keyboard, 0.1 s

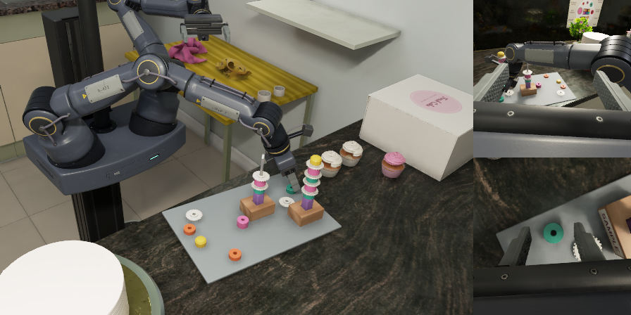R 200 738 966, 42 90 9, 21 0 -98, 55. L -59 435 1219, 17 7 -98, -99 1 -17, 110. Camera 786, 3 57 82, 100 -6 0

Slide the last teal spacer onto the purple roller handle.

-
